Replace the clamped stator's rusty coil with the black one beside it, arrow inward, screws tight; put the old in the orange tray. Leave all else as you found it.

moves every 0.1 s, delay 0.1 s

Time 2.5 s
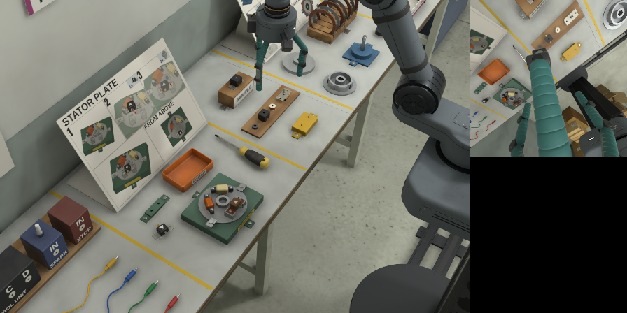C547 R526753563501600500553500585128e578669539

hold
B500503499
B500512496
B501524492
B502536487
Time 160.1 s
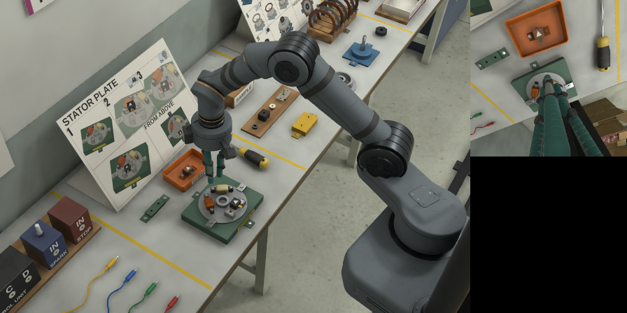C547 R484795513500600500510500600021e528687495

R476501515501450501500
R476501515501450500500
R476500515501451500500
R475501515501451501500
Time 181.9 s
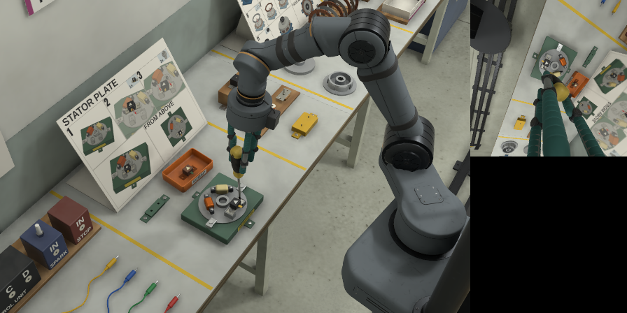C547 R505767498493600497411492454038e562668487

R500501499499554500500
R500501499499555500500
R500501499499555500500
R499501499499556500500
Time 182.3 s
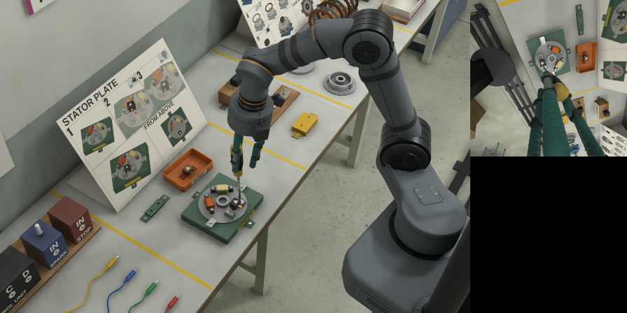C547 R505767497492600504406491533038e562666485

R499501499498556500500e493503498
R499501499498556500500
R499501499498556500500
R499501499498556500500
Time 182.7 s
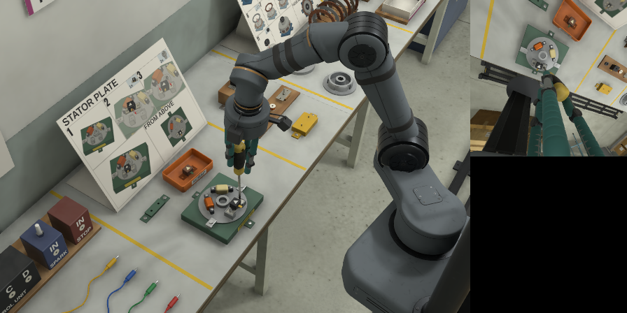C547 R505767497497600508462491592038e559667483

R499502499499555500500
R499502500499555500500
R499502501499556500500
R499502501498556500500
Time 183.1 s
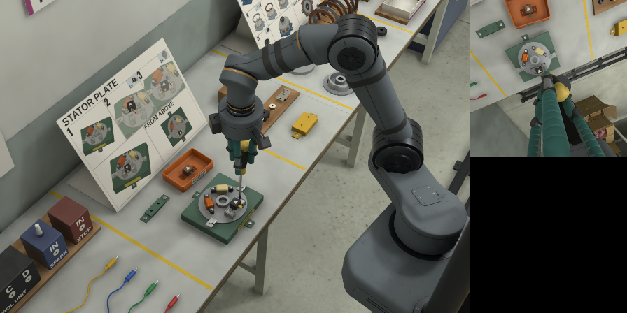C547 R504767498504600508542491590038e554668483

R500502501499556500500
R500502500499556500500
R500502500499556500500
R501502501499556500500e499504507
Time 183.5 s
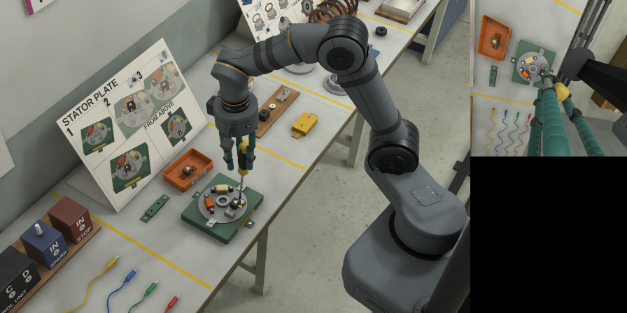C547 R504767498508600502595492529038e550669484

R501502501499556500500
R501502501499556500500
R501502501499555500500
R501502500500555500500
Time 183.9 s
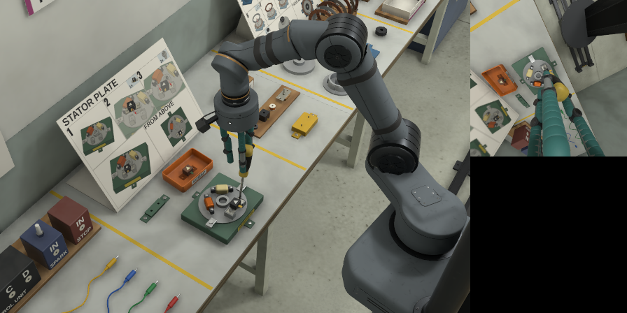C547 R505767499507600495586492449038e551669487

R501502500500556500500
R501502501499556500500
R501502501499556500500
R501501500499556499500e509497501
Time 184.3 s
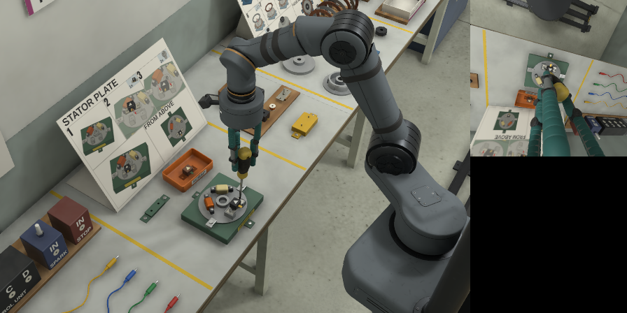C547 R505767499501600492520492402038e554668487

R501501499500556499500
R501501500499552500500
R500501500499532500500
R499501500500511499500
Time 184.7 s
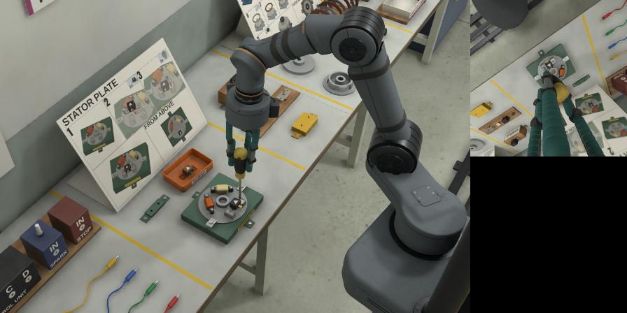C547 R506767498495600492453491412038e558666487

hold
R500501500500500500500
hold
hold
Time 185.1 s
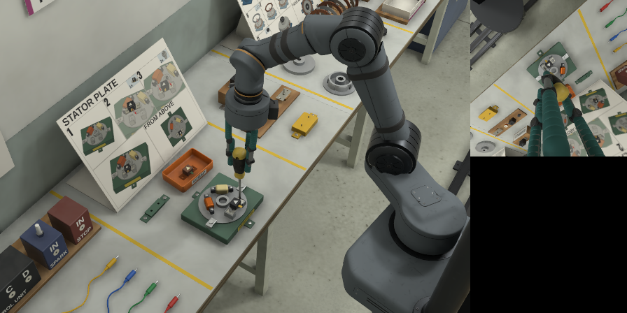C547 R505767498496600493451492413038e558666487

hold
hold
hold
hold
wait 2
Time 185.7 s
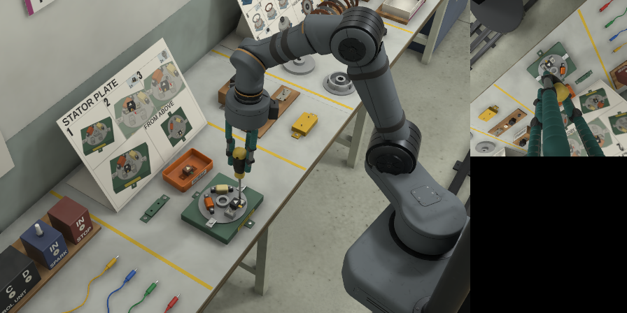C547 R505767498496600493451492413038e557666487

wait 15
R500497500
R499494500500496500500
R499494500500477500500
R499498500500457500500
R499500501501447500500
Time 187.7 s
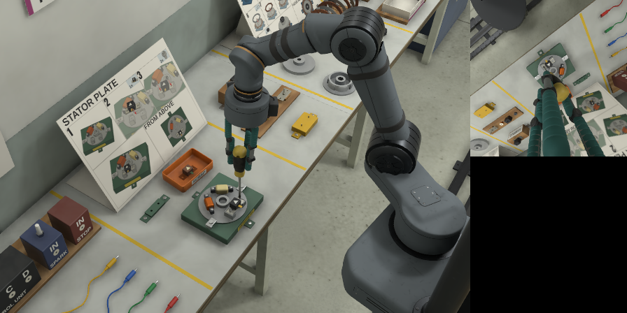C547 R505765498497600492473491404038e556666487

R499500501501445500500
R499500500501445500500
R499500500500445500500
R499500500500445500500
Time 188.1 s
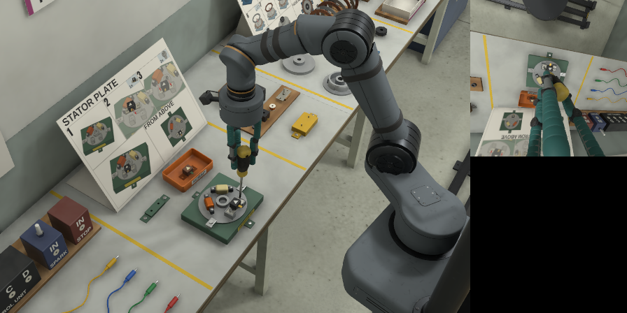C547 R505765498504600493552492415038e553668487

R499500499500445500500
R499500499501445500500
R499500499501445500500
R500500499500445500500
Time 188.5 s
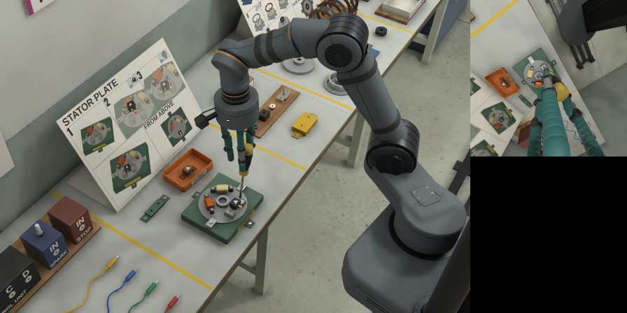C547 R504765498508600499598492480038e551669485

R500499499500445500500
R500499499500445500500
R500500499500445500500e507500498
R500500499500446500500
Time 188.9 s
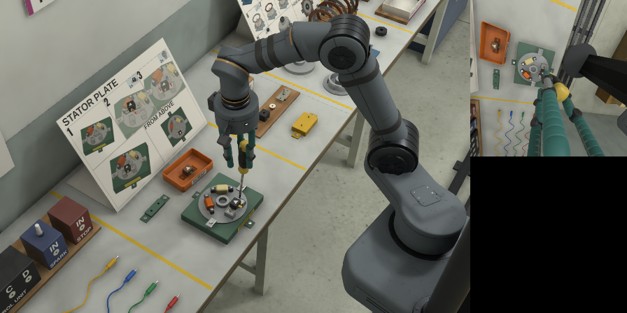C547 R504765498506600505581492559038e553668484

R500499499500446500500
R501499499500445500500
R501500499501445500500
R501500500501445500500
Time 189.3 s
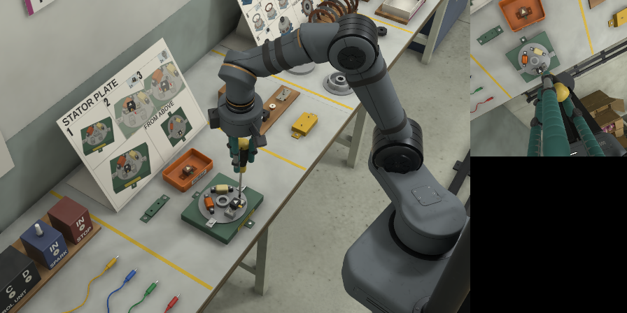C547 R504765498501600508512492599038e557667483

R501500500500445499500
R501499500500446499500
R501499500500446500500
R501500501501445500500
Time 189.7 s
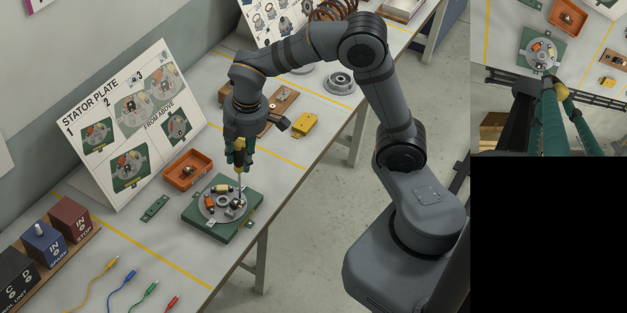C547 R505765497495600506436492576038e561666484

R501500501501448500500
R500500500500468500500
R500500500500489500500
hold
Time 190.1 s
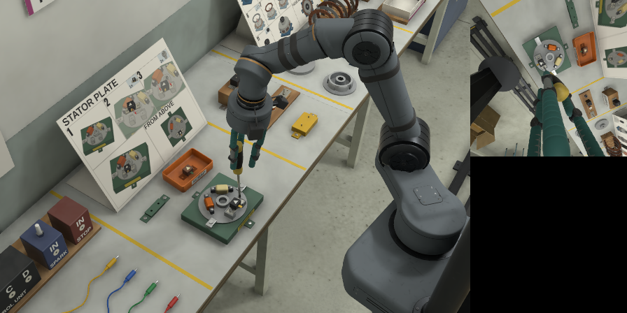C547 R505765498492600502404492527038e563666485

hold
R500499500
hold
hold
hold
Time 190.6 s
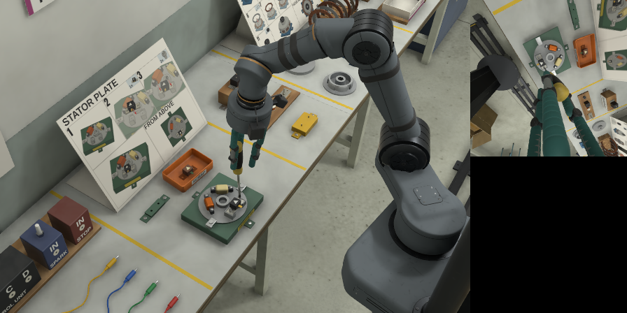C547 R505765498492600502404492527038e563666485

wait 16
R500501499
R500504499
R500507500500503500500
R500505500500522500500
R500502499499543500500
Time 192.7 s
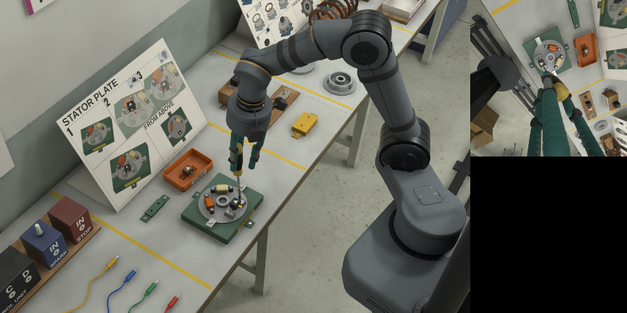C547 R505767498493600504409492540038e562666485

R500501499499553500500
R500501499499554500500e493504499
R499501499499554500500
R500501500498555500500
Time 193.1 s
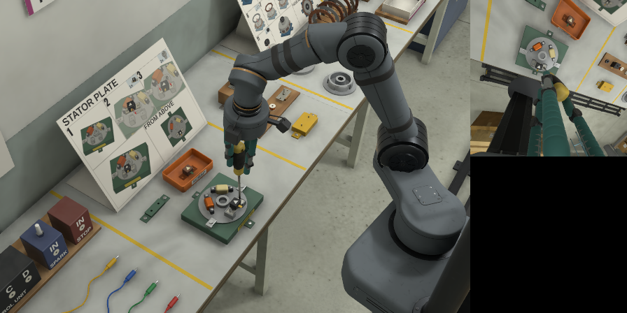C547 R505767497497600509465491593038e559667483

R499501501498555500500
R499502500499555500500
R500502500499555500500
R500502501499554500500
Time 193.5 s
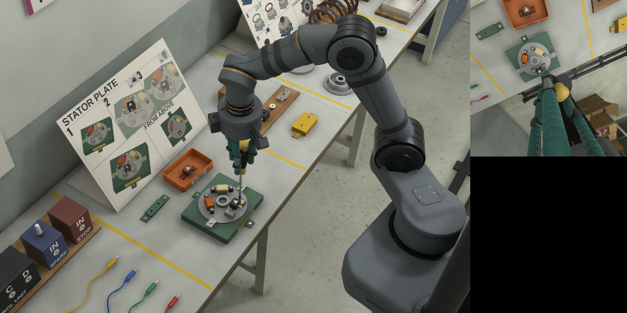C547 R504767498504600508545491589038e554668483

R500502501499554500500
R500502501499555500500
R500502501499555500500
R500502501499555500500
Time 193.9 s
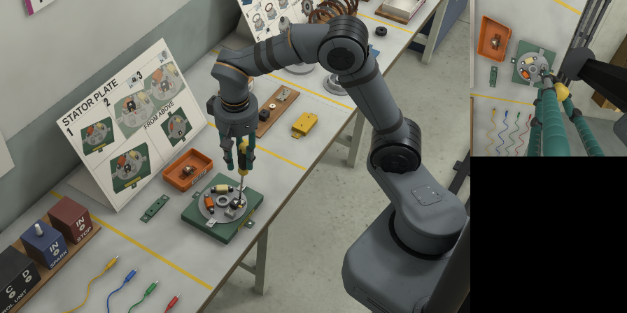C547 R504767498508600502595492528038e550669485

R501502501499555500500
R501502501499554500500
R501502501500554500500
R500502501500555500500e505501505
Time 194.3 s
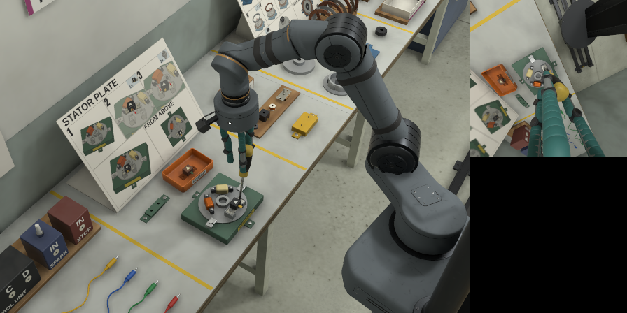C547 R505767499507600496586492450038e551669487

R500502501500555500500
R501502501499554500500
R501502501499554500500
R500502500500555500500
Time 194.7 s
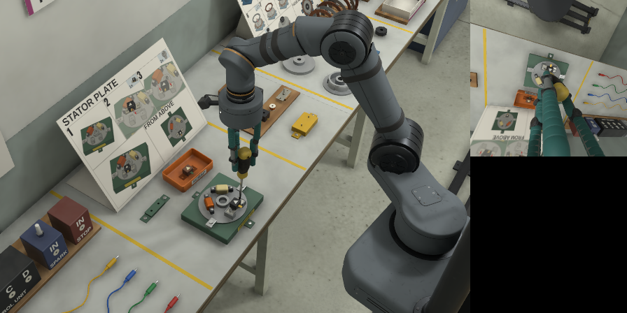C547 R505767499501600491522491403038e554668488

R500502500500555500500
R500501500500551500500
R500501501500532500500
hold
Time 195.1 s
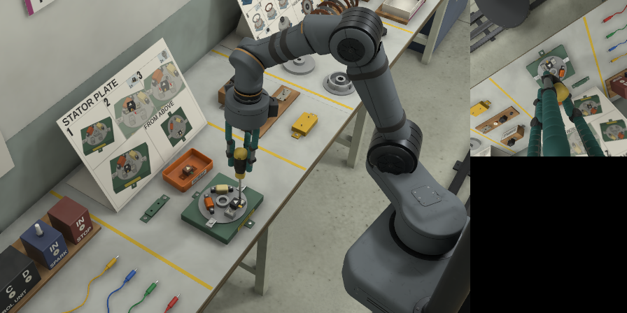C547 R506767498496600492456491411038e557666487

hold
hold
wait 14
R500497499
R501494498500496500500
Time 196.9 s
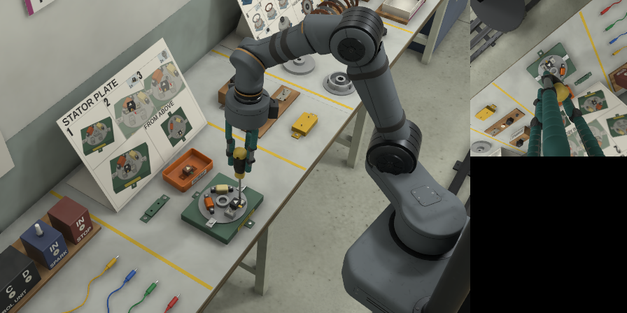C547 R505767498496600492455491411038e558666487

R501494499500477500500
R500497500501456500500
R499500501501447500500
R498501501500446500500
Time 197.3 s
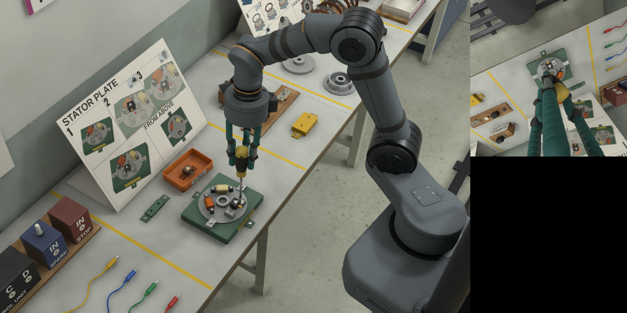C547 R506765498499600492497492400038e556667487

R499500501500445500500
R499500501501445500500
R499500500501445500500
R499500500500445500500e497505499
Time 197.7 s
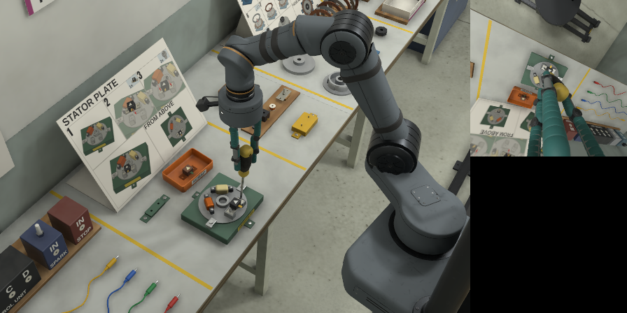C547 R505766499506600494571492430038e552669487

R499500500500445500500
R500500500500445500500
R499500499500445500500
R499500499500445500500
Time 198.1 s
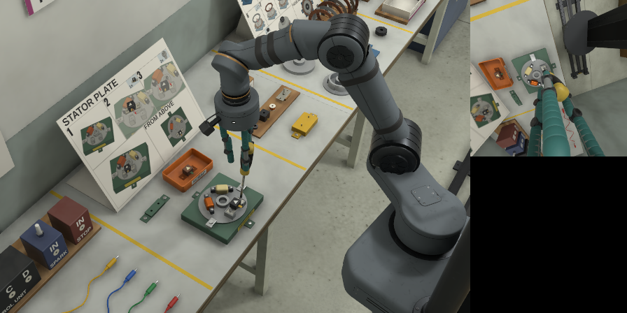C547 R505766499508600500600492504038e552669485

R499499499500445500500
R500499499500446500500
R500499499500445500500
R500500499501445500500
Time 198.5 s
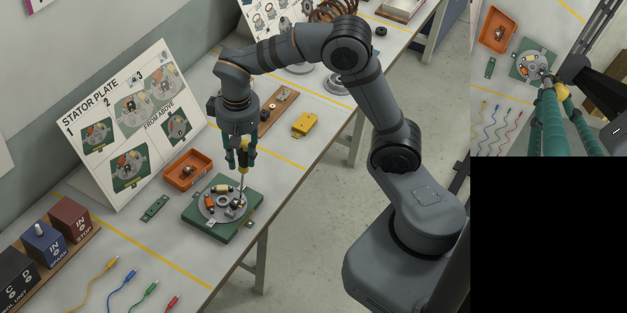C547 R505765498505600506564492576038e554668484

R500500499501445500500
R500500499500446500500
R501499499500446500500
R501499499500445500500
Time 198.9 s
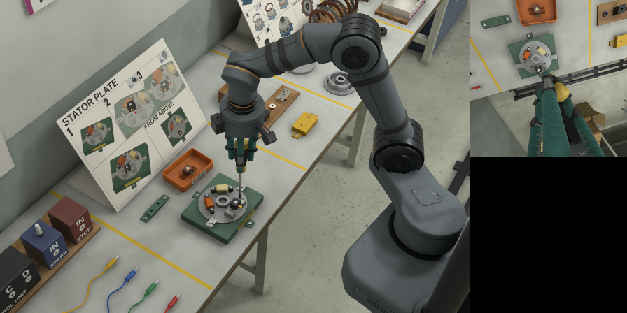C547 R505766498499600508488492599038e558667483

R501499500501445500500
R501500500501445500500
R501500500500445499500
R501500500500449499500
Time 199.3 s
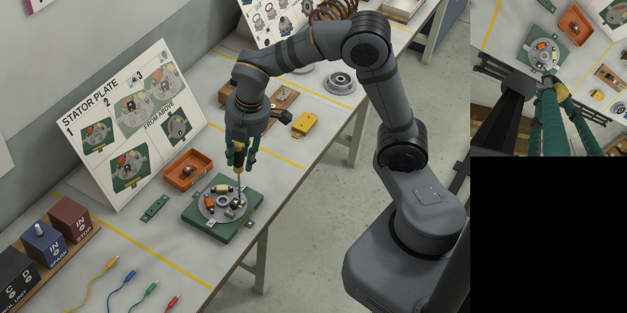C547 R505766497493600505419491558038e562666484

R500504500500468500500
R500507500500492500500
R500505500500521500500
R500502499500543500500
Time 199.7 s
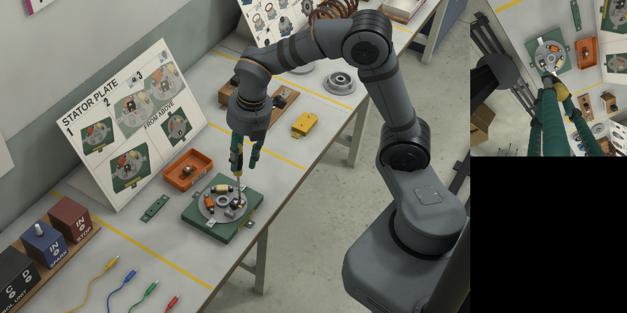C547 R505767498492600502405492529038e562666485

R499501499500553500500e495502497
R499501499499555500500
R500501500498555500500
R499501500498555500500
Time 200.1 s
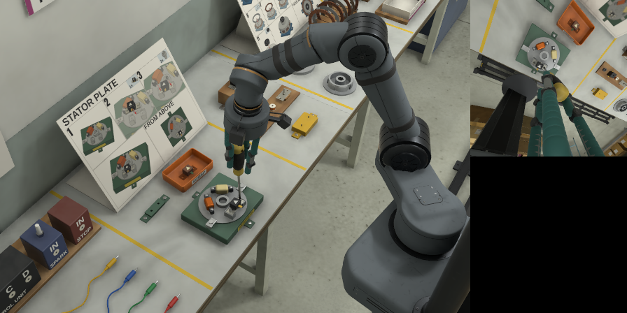C547 R505767497496600508453491588038e559667484

R499502500499555500500
R499502500499555500500
R500502501499555500500
R500502501499556500500
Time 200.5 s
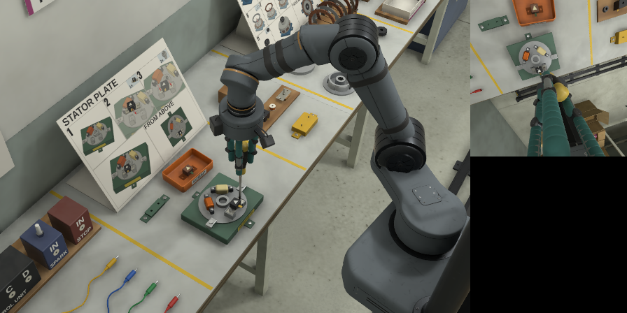C547 R504767498503600508532492594038e554668483

R500502501499556500500
R500502501499555500500
R500502501499555500500
R501502501499555500500
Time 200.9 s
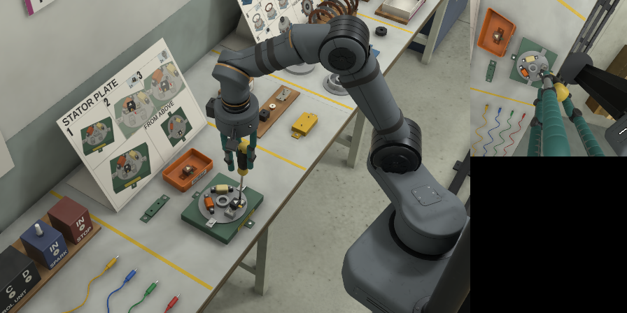C547 R504767498508600503591492540038e551669485

R501502501499555500500e500504507
R501502501499555500500
R501502501499555500500
R501502500499555500500
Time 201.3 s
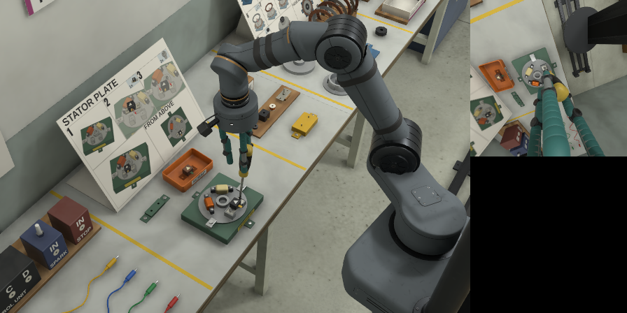C547 R505767499507600496591492460038e551670487

R501502500500555500500
R500502500500555500500
R500502500499555500500
R500502500499555500500
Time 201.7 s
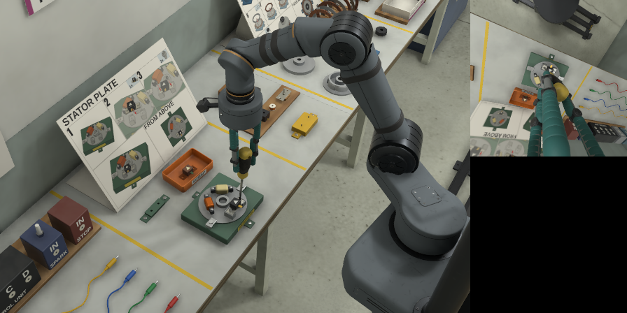C547 R505767499502600492532492406038e554668488

R500502500499555500500e510497500
R500502500500552500500
R500501500500532500500
R499501501500511500500
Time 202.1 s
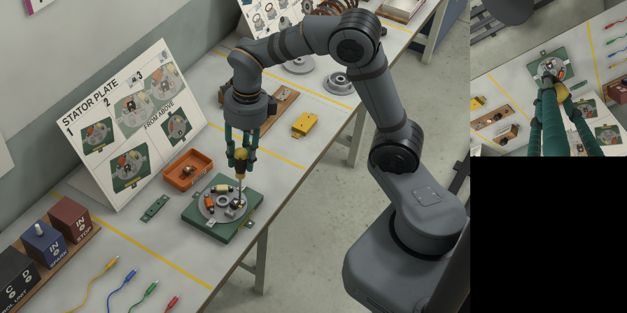C547 R506767498496600493458492410038e558667487

hold
R500501501500500500500
hold
hold
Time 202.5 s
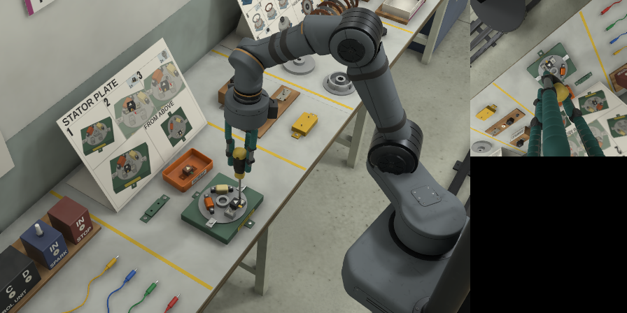C547 R505767498496600492454491412038e558667487

hold
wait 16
R500497499
R501494498501496500500
R501494499501477500500
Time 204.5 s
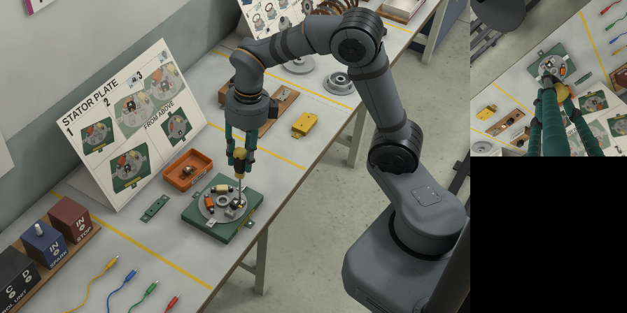C547 R506767498496600493455492411038e558666487

R501497500500456500500
R499500502500447500500
R499501502500446500500
R499500500501445500500
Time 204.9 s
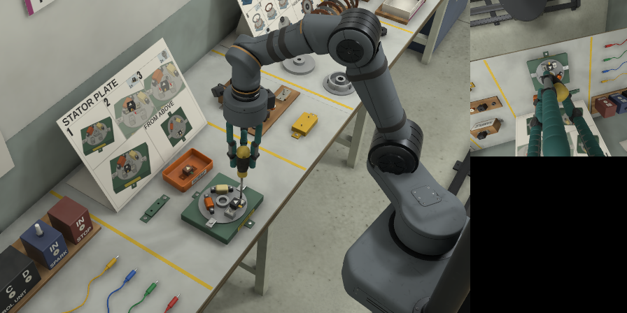C547 R506766499501600492516492402038e555668488

R499500500501445500500
R499500500500445500500
R499500500500445500500
R498500500500445500500
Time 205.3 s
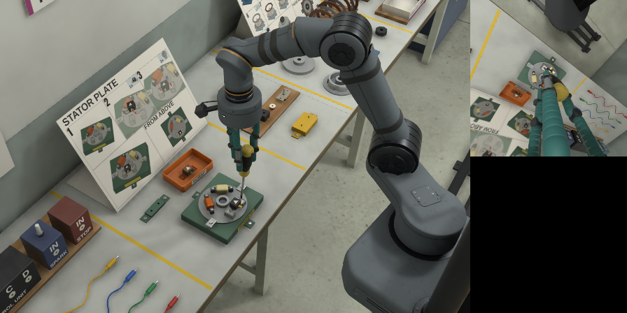C547 R505766499507600495583492445038e552669487

R499500500501445500500
R499500499501445500500
R499500499500445500500
R499499499500445500500
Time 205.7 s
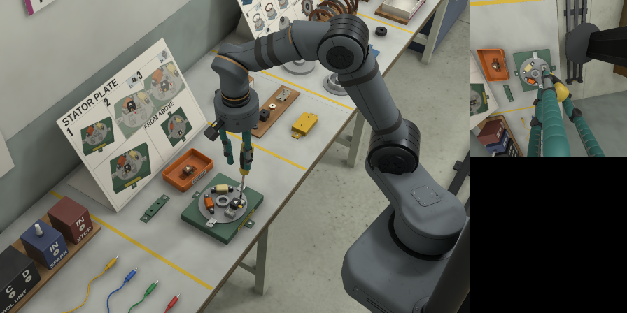C547 R505766498508600502597492524038e552669485

R499499499500445500500
R500500498500445500500
R500500499500445500500
R500499499500446500500
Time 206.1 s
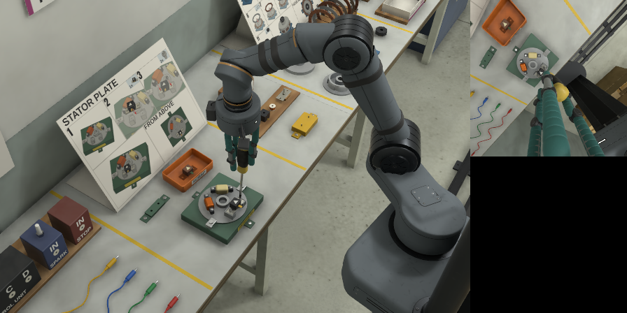C547 R504766498504600507547492588038e555668483

R500499499500446500500
R501500499501445500500
R501500499501445500500
R501499499501445500500
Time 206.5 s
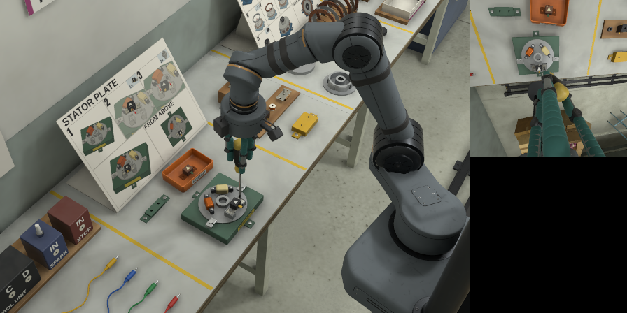C547 R505766498497600508468492594038e559666483

R501499500500445499500
R502500500500445499500
R501501500501449500500
R501504500501468501500
